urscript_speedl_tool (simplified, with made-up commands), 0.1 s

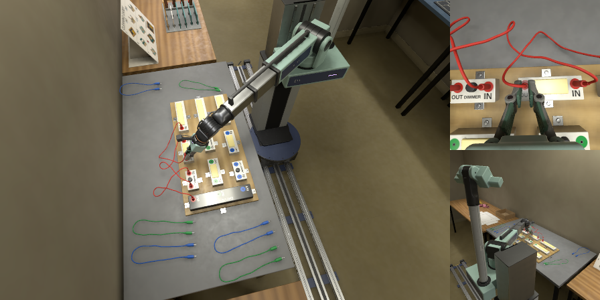R -179 1028 591, -52 85 -12, -22 0 98, 12. Base. Camera 1096, 0 86 52, 100 0 0

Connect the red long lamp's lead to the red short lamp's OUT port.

speedl(in_tool([-0.011, 0.001, 0.016, 0.00, 0.00, 0.00]), a=5)
rq_move(255)
set_base([0.000, 0.000, 0.00])
